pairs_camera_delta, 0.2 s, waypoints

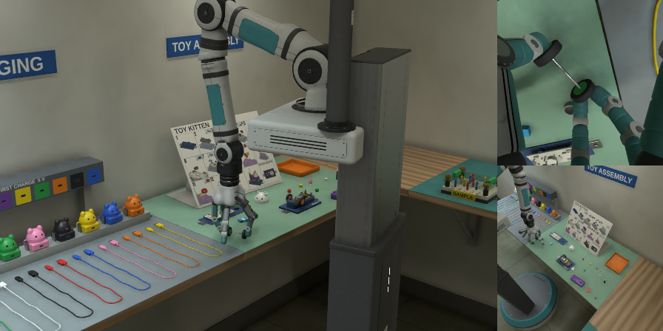R -57 197 1945, 0 95 30, -90 -13 42, 50, tips 0 -61 147, 110 -36 132, 11 16 148, -11 16 148, -108 -35 133. Base. Camera 811, 0 -95 -30

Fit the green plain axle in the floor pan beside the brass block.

position x=+16 y=-27 z=+13 rotation rx=+0.0 ry=+1.7 rz=+0.4 grip=-15 thumb thumb_x=+0 thumb_y=+3 thumb_z=+0 index index_x=+0 index_y=+0 index_z=+0 middle middle_x=-1 middle_y=-2 middle_z=-1 ring ring_x=+1 ring_y=-2 ring_z=-1 little little_x=-2 little_y=-1 little_z=-1 | base forward=+0 left=+0 turn_left=+0.0
